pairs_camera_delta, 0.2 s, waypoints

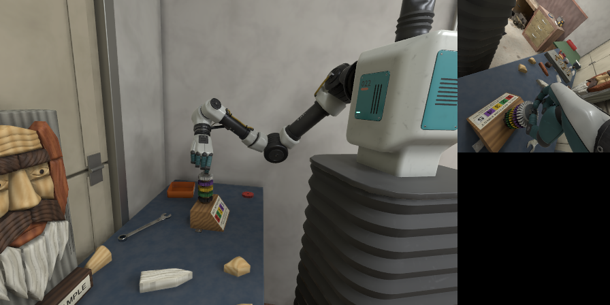R -86 75 799, -10 97 21, 18 23 -96, 5, tips 17 33 106, 19 60 108, 7 45 62, -10 42 56, -22 41 51. Base. Camera 1275, 4 -97 -23

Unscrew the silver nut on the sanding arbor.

position x=+0 y=+1 z=+1 rotation rx=-0.6 ry=+16.8 rz=+2.7 grip=+6 thumb thumb_x=+0 thumb_y=-5 thumb_z=+2 index index_x=+0 index_y=+5 index_z=+0 middle middle_x=+0 middle_y=+0 middle_z=+0 ring ring_x=+0 ring_y=-1 ring_z=+0 little little_x=+1 little_y=-1 little_z=+1 | base forward=+0 left=+0 turn_left=+0.0
